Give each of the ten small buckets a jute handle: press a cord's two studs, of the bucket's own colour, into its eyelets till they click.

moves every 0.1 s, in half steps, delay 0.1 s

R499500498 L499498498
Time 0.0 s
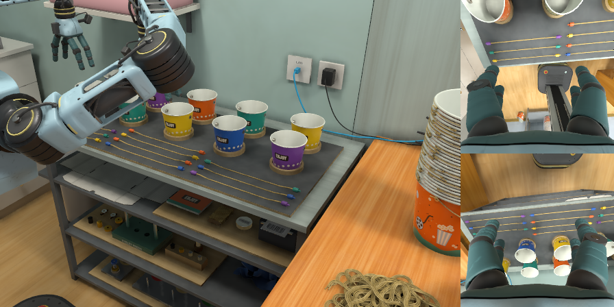C529 R453605523500600500419500559112t519434631i519566631m481566631r481434631e471563450 L378609591500600500581500441112t519566631i519434631m481434631r481566631e306566569

L499500498
Re501496502 Le501496502
Re503490501 Le499490503
Re506484501 Le498484504
Re507480500 Le497478507
Re507474500 L499502498e497474507
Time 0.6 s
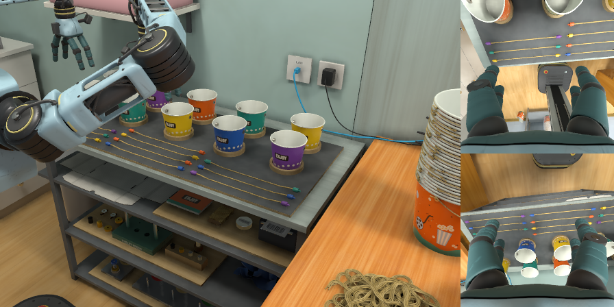C529 R453605523500600500419500559112t519434631i519566631m481566631r481434631e471562450 L378609591500600500581500441112t519566631i519434631m481434631r481566631e305565569

R499502498e509470499 Le497470507
Re509466499 Le497466507
Re510464501 Le497464507
Re508462502 Le498462508
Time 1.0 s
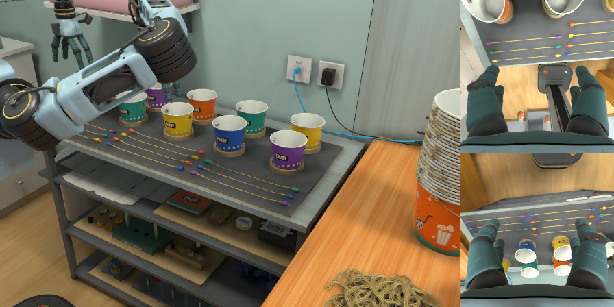C529 R453606523500600500419500559112t519434631i519566631m481566631r481434631e473556450 L378610591500600500581500441112t519566631i519434631m481434631r481566631e304559570

R499498498e508462502 L499498498e498462508
Re507464503 Le500464507
Re507468503 Le499468506
Re505472504 L498498497e501472504
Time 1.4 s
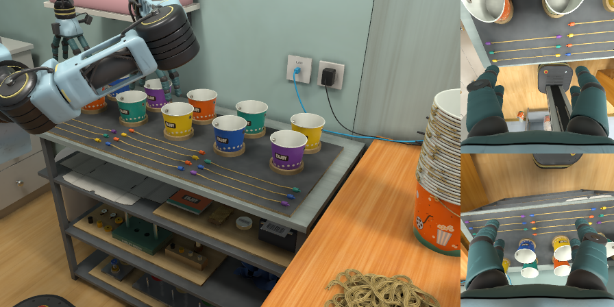C529 R453605523500600500419500559112t519434631i519566631m481566631r481434631e474550450 L378609591500600500581500441112t519566631i519434631m481434631r481566631e304553571

Re504476502 Le501476504
R499496498e504482502 Le502480503
Re502488503 L499496498
hold
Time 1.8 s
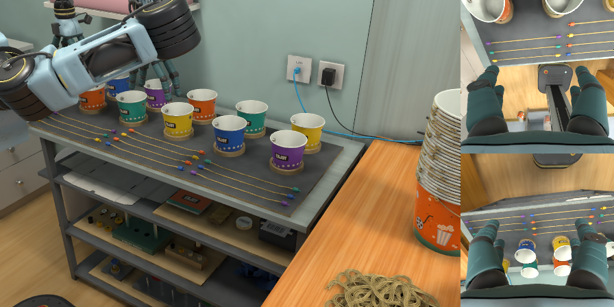C529 R453605524500600500419500559112t519434631i519566631m481566631r481434631e474547450 L378609591500600500581500441112t519566631i519434631m481434631r481566631e304550572

hold
hold
hold
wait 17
R501506490500484500500t500503500i500497500m500497500r500503500 L501506487500504500500t500497500i500504500m500504500r500496500
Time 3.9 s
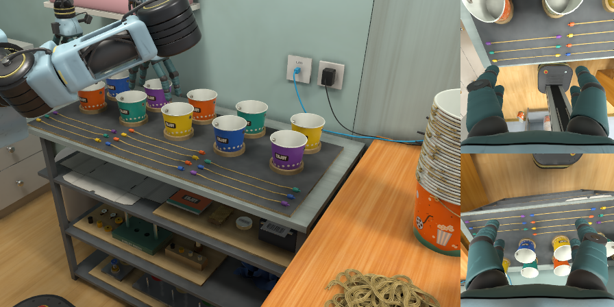C529 R453605524500600500419500559112t519434631i519566631m481566631r481434631e474547450 L378609591500600500581500441112t519566631i519434631m481434631r481566631e304549572

R501512483500466500500t500512500i500488500m500488500r500512500 L503512479500510500500t500488500i500512500m500512500r500488500
R501520473501446502500t500512500 L505520468499516498500t500488500i500512500m500512500r500488500
R502526470503432501500t500511500i500489500m500489500r500511500 L507522460501520497500t500489500i500511500m500511500r500489500
R502532467503418501500t500511499i500490499m500490499r500510499 L510528453501522497500t500489500i500511500m500511500r500489500
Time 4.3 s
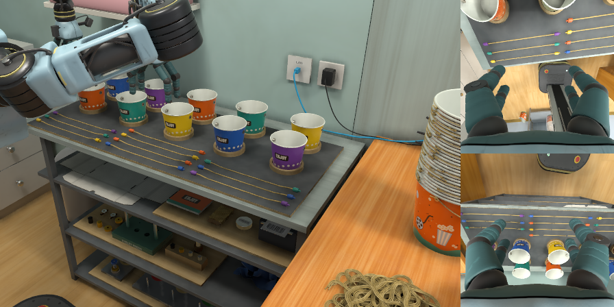C529 R453608521499600500408499538091t519447631i519554632m481554632r481446632e476549447 L379612587500600500577500436091t519553631i519446631m481446631r481554631e304550572

R503536465503406501500t500511496i500489498m500489498r500511498 L511532447501524497500t500489495i500511497m500511497r500489497
R506540465502396499500t500511489i500489493m500489493r500511493e511526469 L512536442499528498500t500489490i500511492m500511492r500489492
R506544465502390499500t500517483i500486486m500486486r500514486e509526470 L514538438501530497500t500483482i500514485m500514485r500486485
R507546467503382498500t500514485i500484483m500484483r500516483e507526471 L516540437501534497500t500486485i500516484m500516484r500484484
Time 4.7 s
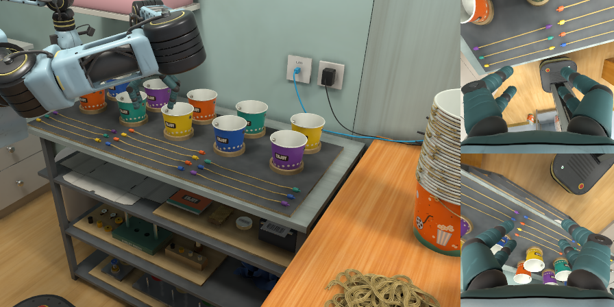C529 R454614515499600501401499486059t519464621i519540625m481540625r481460625e478553442 L381617579501600500567499426059t519536621i519461624m481461624r481539624e304551573

R506548470504378499500t500511489i500487486m500487486r500513486e507530471 L518542436501534497500t500489489i500513487m500513487r500487487
R504548473504374499500t500508494i500491490m500491490r500509490e507530474 L518544436501534497500t500491494i500509490m500509490r500491490
R505548478503374498500t500509497i500492494m500492494r500508494e506526480 L518544436499534496500t500491497i500508494m500508494r500492494
R502548482503374498500t500510499i500492497m500492497r500508497e505524485 L517544439499534496500t500491499i500508497m500508497r500492497
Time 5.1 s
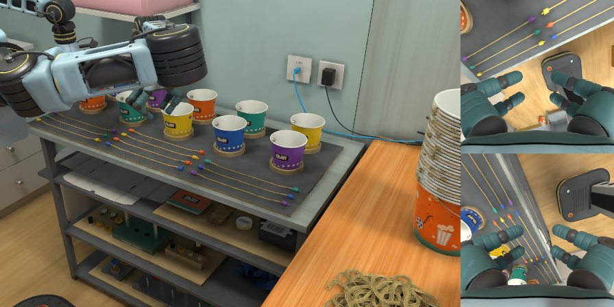C529 R455622511498600503431501427031t519478610i519525611m481525611r481475611e479558437 L384624569503600500552499414031t519522610i519475610m481475610r481525610e308553574

R500546486503376498500t500506499i500491498m500491498r500509498e503520491 L516544441498534497500i500509499m500509499r500491499
R498546489505378497500t500504499i500497498m500497498r500503498e503520493 L520542446501534497500t500498499i500504498m500504498r500496498
R497544492505382497500t500508495i500490493m500489493r500511493e502516496 L522542450501532497500t500492495i500512493m500512493r500488493
R497542495505384497500t500502499i500497499m500497499r500503499 L522540454501532497500t500497498i500504498m500504498r500496498
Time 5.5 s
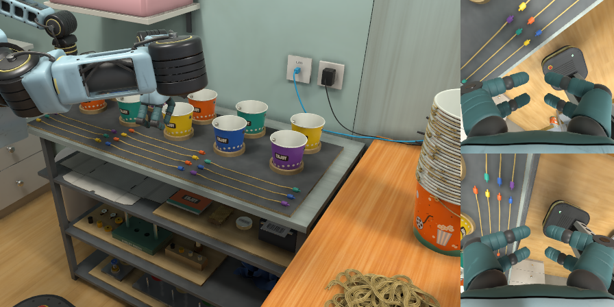C529 R455629509497600503491503400015t519486608i519517607m481517607r481483607e479561436 L387631560504600500535498406015t519515608i519484607m481484607r481516607e313555574

R494540499505386497500t500505497i500491496m500491496r500509496 L524538456501530497500t500494497i500509495m500509495r500491495
R492542498505384497500t500496502i500501503m500502503r500498503 L525538457501530497500t500503503i500497504m500497504r500503504
R490542499508380497500t500496502i500502503 L527538458499530496500i500496504m500496504
R488542496508376497500e502514503 L529538457501530494500r500505504
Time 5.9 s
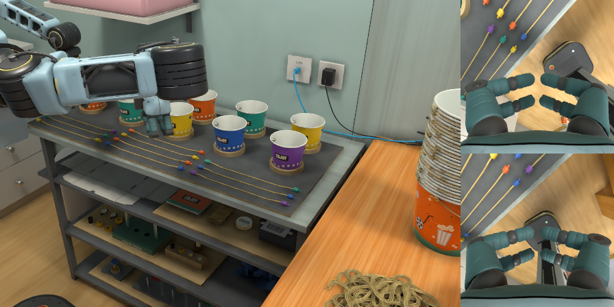C529 R454635509497600504545505411009t519487607i519513607m481513607r481487607e479563436 L391637554505600499521498402009t519513608i519488607m481488607r481512607e318557575

R486542497509374496500e502510503 L531538456501530494500
R484542494508372495500t500500501 L532538457502530496500i500499500m500499500
R483542492508374495500 L532540457501530497500
R481542489508376494500 L530540459502528496500
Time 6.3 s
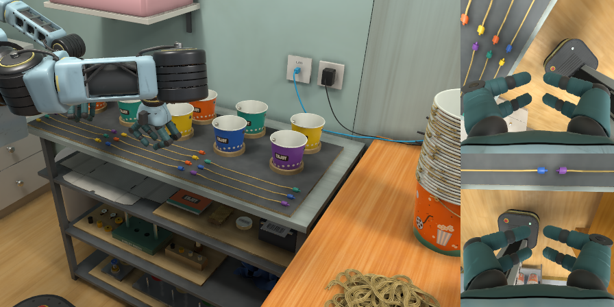C529 R452643509496600506594506468014t519484609i519515609m481516609r481484609e480566437 L397644547507600499503499400014t519515609i519484609m481484609r481516609e328560575

R481540486508380494500 L530538461502528496500
R483540485508386494500 L526536464502528496500
R485538484507394493500e499508503 L524536467502530496500
R485538484507404493500e499506503 L519536471502528496500e537518490
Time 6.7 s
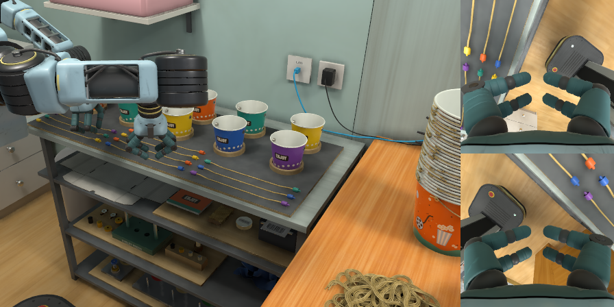C529 R450650507495600507595503530014t519485609i519515609m481516609r481484609e480568437 L401650541508600499487500401015t519515609i519484609m481484609r481516609e335563573

R487536484506414494500 L515534476502528496500
R490532488505426497500 L510532482501528497500
R492532488505438497500 L507530486501528497500
R493530493503450498500 L502530489502528499500
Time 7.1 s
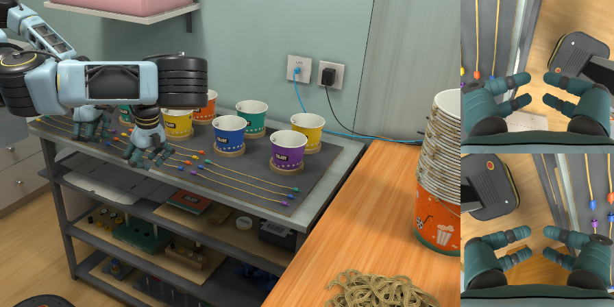C529 R448655505494600507574499568014t519485609i519515609m481516609r481484609e480569437 L404655538509600499472501404015t519515609i519484609m481484609r481516609e339566572

R494530494501458497500 L500530493502528499500
R495528496499464498500 L498528497500530500500
R496526498497470499500 L496526498498528501500
R497522499498476501500 L497522499498526501500
